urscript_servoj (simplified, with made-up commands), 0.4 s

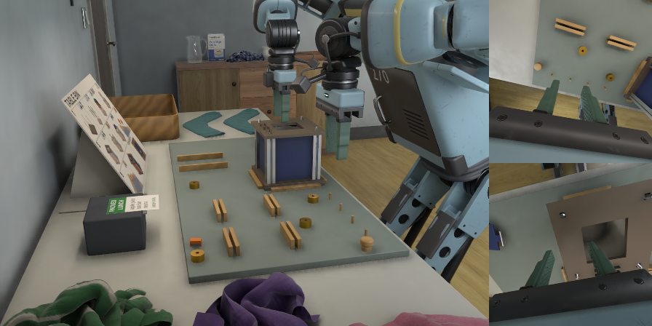R joints 147 16 -122 118 -70 58 86, 386 -52 172, 0 0 -100, -3 100 0, 58. L joints 141 70 -116 131 96 -83 61, 375 311 183, 0 0 -100, 4 -100 0, 38. Torso joints 422. Base. Camera 705 1114 449, -17 -93 -32, -98 19 -2
right: servoj([2.5617, 0.2708, -2.1298, 2.0543, -1.2167, 1.0167, 1.5024])
right: rq_move(120)
left: servoj([2.4569, 1.2243, -2.0213, 2.2828, 1.6675, -1.4544, 1.0571])
left: rq_move(166)
set_torso([0.422])
set_base([0.000, 0.000, 0.0000])

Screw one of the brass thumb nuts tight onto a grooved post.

right: servoj([2.5955, 0.6073, -2.0956, 2.2382, -1.2803, 1.1602, 0.9947])
right: rq_move(33)
left: servoj([2.2891, 1.0494, -2.1175, 2.1273, 1.5233, -1.2454, 1.2750])
set_torso([0.420])
